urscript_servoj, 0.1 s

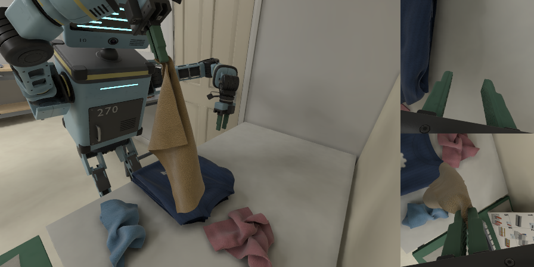R joints 144 15 -78 61 -91 105 -35, 592 -110 1322, 42 1 -91, 90 -13 41, 5. L joints 134 58 -112 102 -74 79 -139, 494 309 997, -1 -13 -99, 0 99 -13, 39. Torso joints 436. Base. Camera 959 -394 1353, -58 69 -43, 75 66 4
servoj([2.5168, 0.2537, -1.3570, 1.0643, -1.5912, 1.8290, -0.6158]) # right
rq_move(244) # right
servoj([2.3332, 1.0068, -1.9483, 1.7803, -1.2966, 1.3780, -2.4248]) # left
rq_move(164) # left
set_torso([0.436])
set_base([0.000, 0.000, 0.0000])

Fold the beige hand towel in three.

servoj([2.5593, 0.2271, -1.3710, 1.1491, -1.5187, 1.8350, -0.5693]) # right
rq_move(255) # right
servoj([2.3324, 1.0062, -1.9485, 1.7795, -1.2969, 1.3772, -2.4251]) # left
set_base([0.000, 0.000, 0.0001])
